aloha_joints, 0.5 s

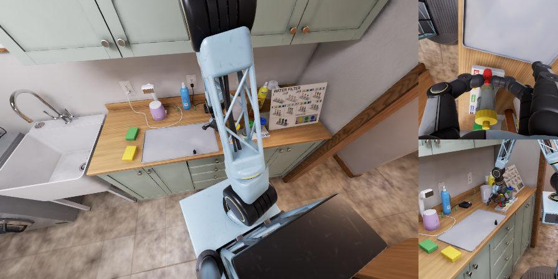R joints -12 24 -25 135 -2 21 -6, 495 -133 996, -1 -19 -98, 100 -6 0, 11, tips 0 -20 158, 30 99 175, 0 15 160, -30 95 176. Torso joints 591. Camera 6 172 1733, 53 -24 -81, -41 -91 0
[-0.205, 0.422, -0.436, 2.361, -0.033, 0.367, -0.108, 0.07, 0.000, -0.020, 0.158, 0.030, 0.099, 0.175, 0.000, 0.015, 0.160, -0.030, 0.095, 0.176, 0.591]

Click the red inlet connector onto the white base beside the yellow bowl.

[-0.087, 0.463, -0.414, 2.371, -0.057, 0.285, -0.213, 0.00, 0.000, -0.012, 0.154, 0.030, 0.099, 0.175, 0.000, 0.003, 0.154, -0.030, 0.095, 0.176, 0.591]
